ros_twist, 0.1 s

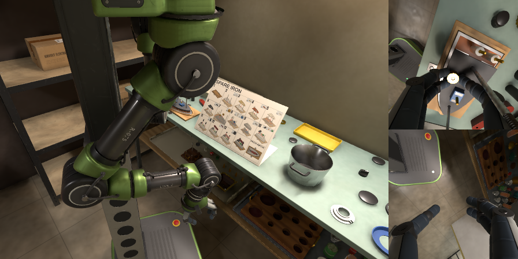R 161 -217 2, 31 1 -95, 95 4 31, 49, tips 0 -34 146, 12 32 147, -12 32 147. L 249 561 55, 0 -1 -100, 71 70 -1, 13, tips 0 17 145, 12 -15 146, -12 -12 147. Base. Camera -56 -688 775, 27 76 -59, 95 -30 4

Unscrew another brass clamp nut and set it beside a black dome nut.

right_twist: {linear: {x: 0.000, y: 0.000, z: 0.000}, angular: {x: 0.00, y: 0.00, z: 0.00}}
right_gripper: {position: 0.050}
right_thumb: {thumb_x: 0.000, thumb_y: 0.000, thumb_z: 0.000}
right_index: {index_x: 0.000, index_y: 0.000, index_z: 0.000}
right_middle: {middle_x: 0.000, middle_y: 0.000, middle_z: 0.000}
left_twist: {linear: {x: 0.000, y: 0.000, z: 0.000}, angular: {x: 0.01, y: -0.01, z: -0.95}}
left_gripper: {position: 0.015}
left_thumb: {thumb_x: 0.000, thumb_y: 0.026, thumb_z: 0.005}
left_index: {index_x: 0.000, index_y: -0.021, index_z: 0.006}
left_middle: {middle_x: 0.000, middle_y: -0.022, middle_z: 0.005}
cmd_vel: {linear: {x: 0.000, y: 0.000}, angular: {z: 0.00}}
